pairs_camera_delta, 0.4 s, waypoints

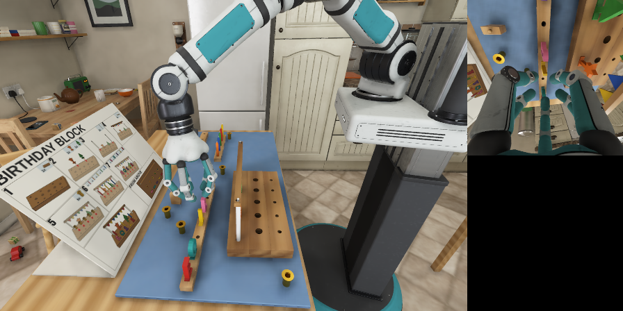R -95 86 537, 14 93 35, 53 22 -82, 41, tips 0 -32 147, 25 -8 147, 16 22 147, -15 21 147, -25 -8 147. Base. Camera 473, -2 -86 -51

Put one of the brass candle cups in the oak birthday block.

position x=-40 y=+60 z=+9 rotation rx=+0.0 ry=-0.3 rz=+0.4 grip=-10 thumb thumb_x=+0 thumb_y=+6 thumb_z=+0 index index_x=-2 index_y=+1 index_z=+0 middle middle_x=-2 middle_y=-3 middle_z=+0 ring ring_x=+1 ring_y=-2 ring_z=+0 little little_x=+2 little_y=+1 little_z=+0
